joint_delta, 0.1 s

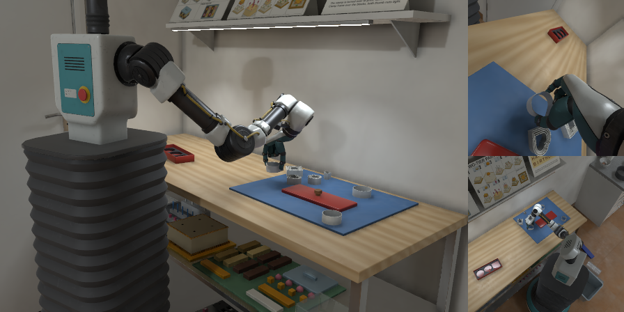R joints 31 31 82 66 -102 -68, 493 -340 77, 0 0 -100, 26 96 0, 36, tips 15 12 125, 16 82 126, 7 43 67, -10 41 60, -22 41 54. Torso joints 403. Base. Camera -915 -1019 500, 83 50 -25, 52 -85 1

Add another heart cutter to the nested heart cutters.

R429535586477625697485t500505500i500495500m500500500r500500500l500500500 B500500500
